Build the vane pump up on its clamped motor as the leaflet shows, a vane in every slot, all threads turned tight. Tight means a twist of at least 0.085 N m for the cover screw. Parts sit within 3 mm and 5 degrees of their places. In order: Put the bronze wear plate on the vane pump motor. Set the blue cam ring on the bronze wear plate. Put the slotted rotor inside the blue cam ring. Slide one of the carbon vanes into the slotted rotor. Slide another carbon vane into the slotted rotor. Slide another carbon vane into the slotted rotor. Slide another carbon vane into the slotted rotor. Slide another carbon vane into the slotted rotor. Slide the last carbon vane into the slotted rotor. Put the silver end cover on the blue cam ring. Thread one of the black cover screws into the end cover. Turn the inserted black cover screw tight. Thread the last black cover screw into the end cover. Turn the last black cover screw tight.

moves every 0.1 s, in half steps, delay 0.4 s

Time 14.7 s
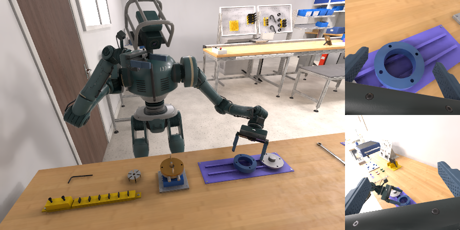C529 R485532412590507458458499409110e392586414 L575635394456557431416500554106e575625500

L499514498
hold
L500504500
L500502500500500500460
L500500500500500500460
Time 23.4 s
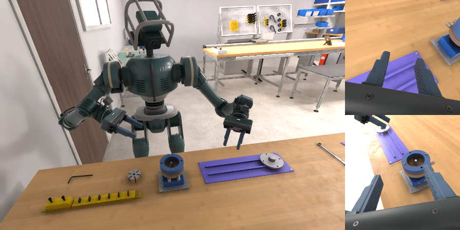C529 R461597393588544484484496401068e361609444 L557617389459557429413500550042e575625492

R473586479502488515500 L607530520e513486499
R481564486502492511500 L599534518500498500500e514484496
R491544494503496508500 L589536517e515484493
R496522498500498504500 L562534513502498499500
R499508498 L535530506502498499500
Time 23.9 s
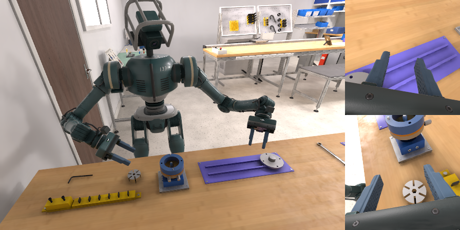C529 R452624386582557497497499400068e362611446 L587622395461557428412501548042e580621498

L515518502
hold
L500502500
hold
hold
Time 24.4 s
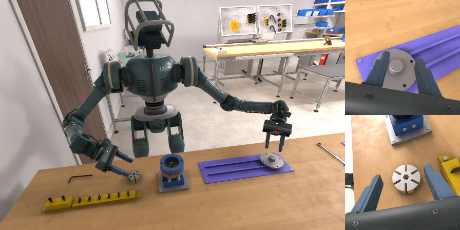C529 R449634384579561501501500400068e364613445 L607631399461557428412500547042e583618496

hold
R511516498
R522532498500498500500
R523540499
R516534499
R509522499
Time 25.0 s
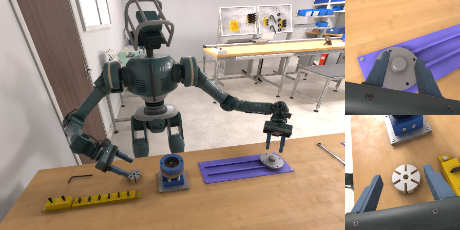C529 R449634384579561501501500400068e364613445 L607632399462557427412500547042e583618497

hold
R500502500
R500502500500500500460
R500500500500500500460
R500500500500500500460
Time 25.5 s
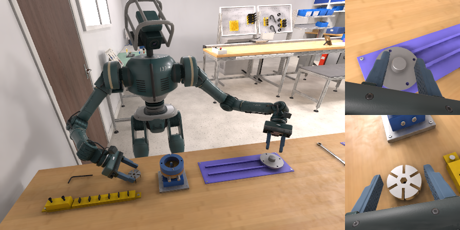C529 R454642383579561502502500400068e368616445 L607632399462557427412500547042e583618497

R500500500500500500460
R500500500500500500490
R500500500500500500490
R500500500500500500490
hold
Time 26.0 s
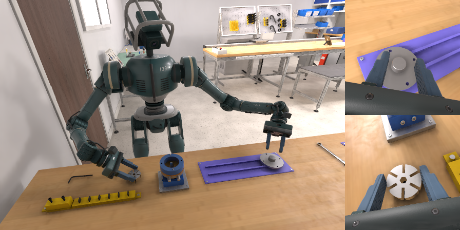C529 R454643383579561501502500400055e368616445 L607632399462557427412500547042e583618497

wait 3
R500480500501504502500
R503460501501512502500e493494500
R512434497499522503500
R524420497499530503500
R541412493499534503500
R554420492501536502500
R567428491500538500500
R576438490499538498500
